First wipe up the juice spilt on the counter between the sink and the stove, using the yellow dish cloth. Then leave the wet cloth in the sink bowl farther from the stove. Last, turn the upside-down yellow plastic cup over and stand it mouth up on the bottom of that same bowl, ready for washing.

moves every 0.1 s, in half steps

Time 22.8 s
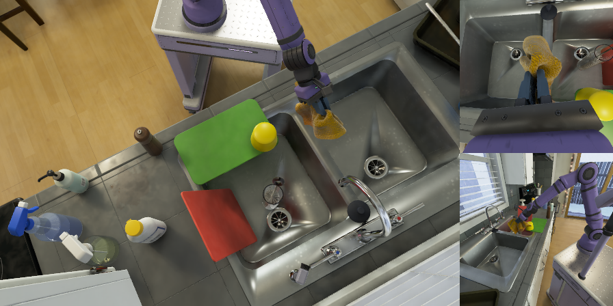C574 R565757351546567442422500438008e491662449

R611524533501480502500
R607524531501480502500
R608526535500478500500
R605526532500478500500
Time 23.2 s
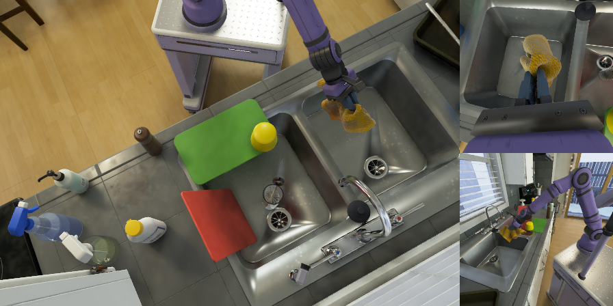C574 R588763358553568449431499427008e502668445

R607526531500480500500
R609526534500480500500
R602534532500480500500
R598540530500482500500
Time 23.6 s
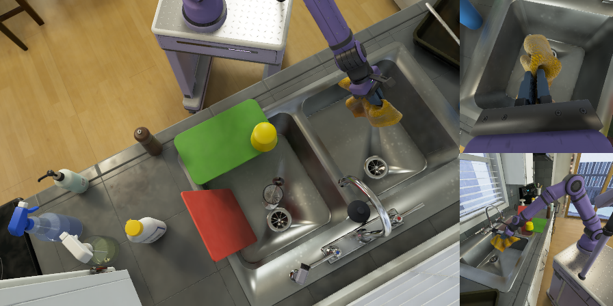C574 R611771364559568457442499418008e515676442

R595550525503482500500
R590562521501484502500
R578572515501486502500
R569582514501488502500
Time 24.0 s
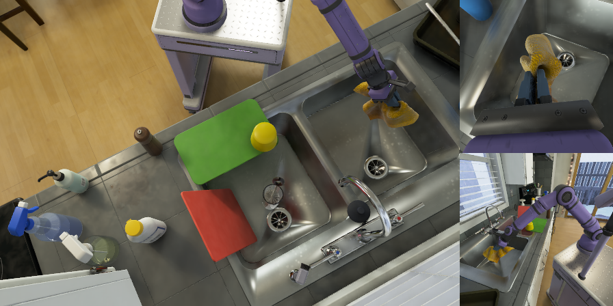C574 R630785368562570465451500413008e529689437

R559590506501492502500
R548596502501494502500
R538602497
R528604494501496502500
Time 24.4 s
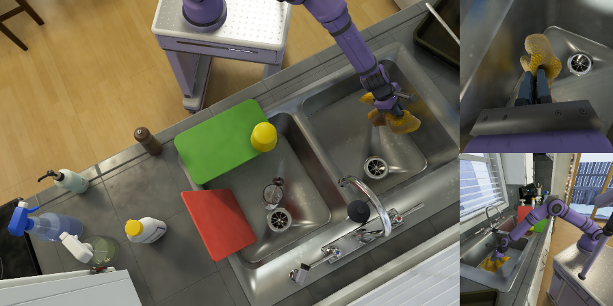C574 R640807368562571468454500411008e539706429

R521606492
R520604493501498502500
R514596495
R509584499
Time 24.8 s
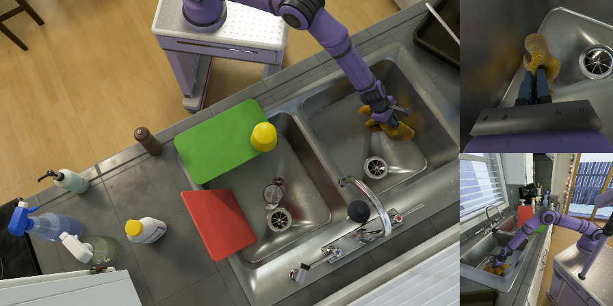C574 R644829366562572469455500411008e544724421

R503566498500500500500
R500550500501498502540
R500526503498498501540
R498506504498498501540
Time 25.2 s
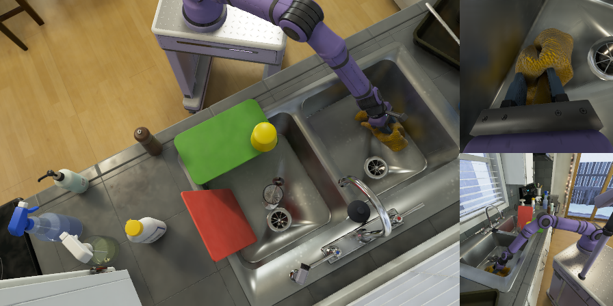C574 R645839366561573469455500411050e545734417

R497496502500500500521
hold
hold
hold
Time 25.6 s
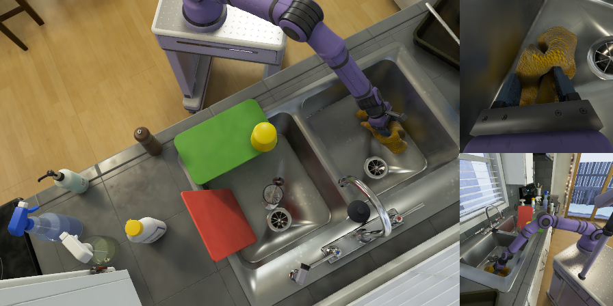C574 R645839365561573469455500411060e545733417

hold
R500496503
hold
R498496504
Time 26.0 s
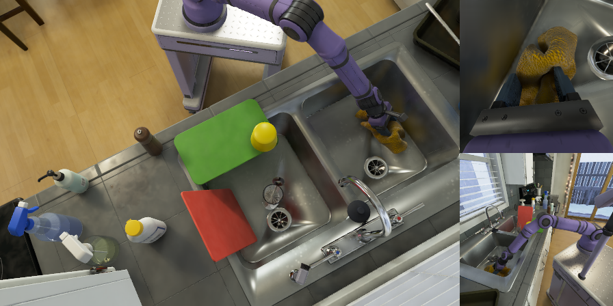C574 R645839366561573469455500411060e545733417

hold
hold
R498496501
hold
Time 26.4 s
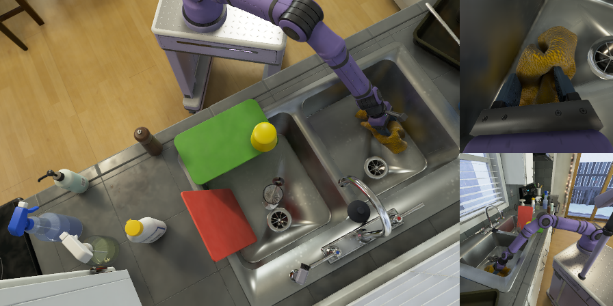C574 R644838366561573469455500411060e545733417

R497492502
R492474506
R484450509499500498500
R475422513499502498500
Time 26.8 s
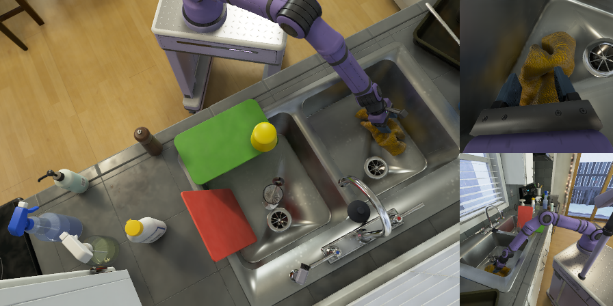C574 R642832367562572469455500411060e542728416

R466402515499504498534
R465390520498502497500
R463390520499502496500
R460392517500504497500
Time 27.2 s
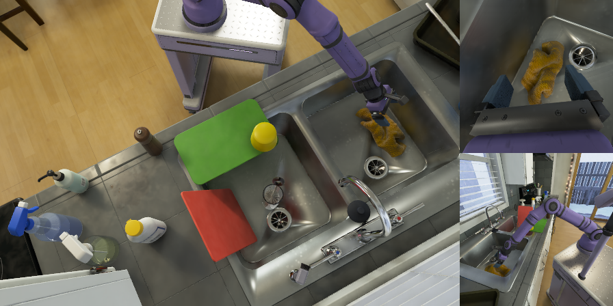C574 R635809370563570467453500412094e533709420

R456392517499504498500
R447396516499504498500
R434404508498506497500
R422416502498506497500e429426522
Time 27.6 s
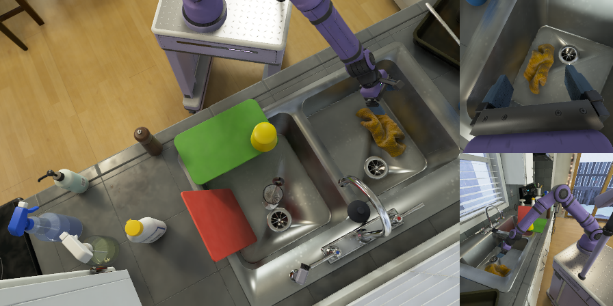C574 R622788372563569463449500414094e521690427

R410428496499506498500e422434515
R401440493499508498500e410444502
R395456488498510497500e403456489
R391470483498510497500
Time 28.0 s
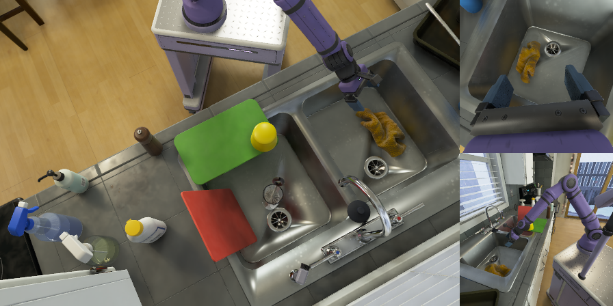C574 R601777370562567458444499417094e502677428

R390480481499508498500
R389486480499508498500
R387490478498510497500
R387490478498510497500
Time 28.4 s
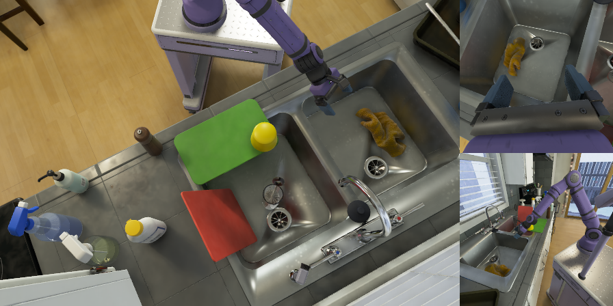C574 R577774365560565453439499421094e480673424

R387490478499510498500
R387492478499510498500
R387492478498510497500
R387490478498510497500
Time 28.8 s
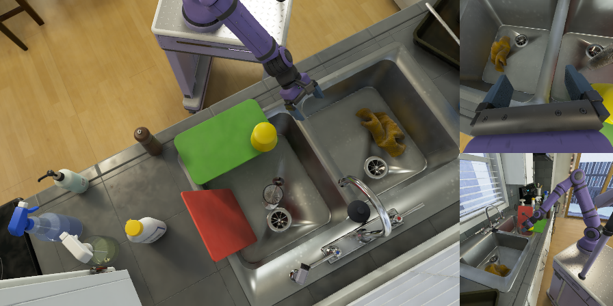C574 R552772360557563448433499426094e459671423

R387490478499510498500e413494516
R389490480499508498500e415496520
R389490480498508497500e413502519
R387492478498510497500e412506522
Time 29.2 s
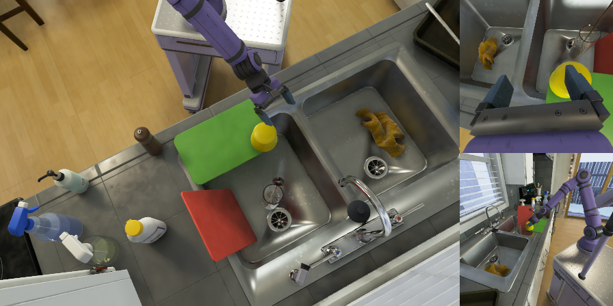C574 R528771354555561443428500431094e440670427

R396492479499510498500
R419492485499508498500
R443494490
R469498495
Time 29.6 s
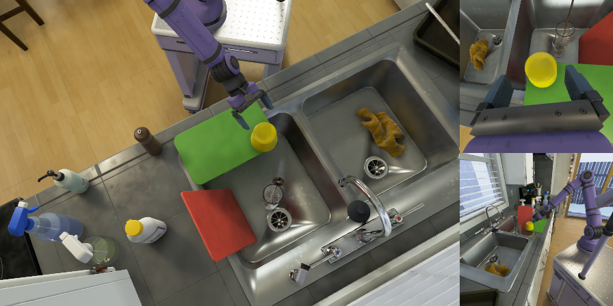C574 R512769351553560440425500434094e426672431

hold
hold
hold
hold
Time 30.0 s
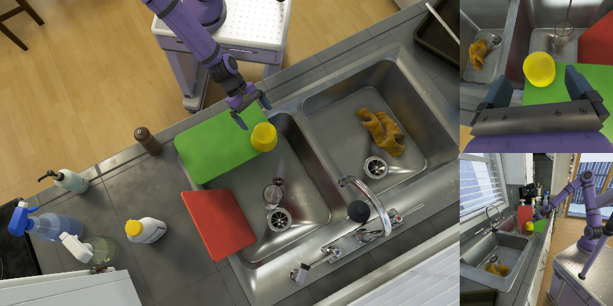C574 R511770351553560440425500434094e425672432

hold
hold
R503500500
hold
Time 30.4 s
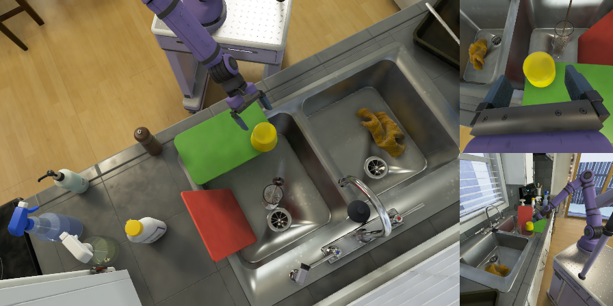C574 R512770351553560440425500434094e425672431

hold
hold
R506512498496502498500
R511530492495502496500
